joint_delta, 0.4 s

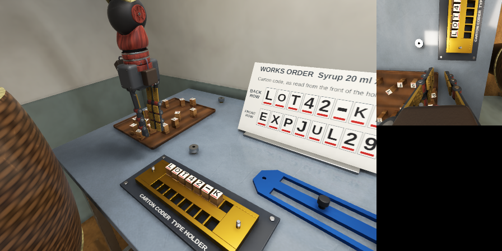R joints 23 14 48 104 -3 14 89, 410 -162 95, -1 -1 -100, -94 33 1, 30. Torso joints 413. Base. Camera -24 -451 370, 81 33 -49, 32 -94 -9

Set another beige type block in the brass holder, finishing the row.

R354533480454523533602500 B500500500
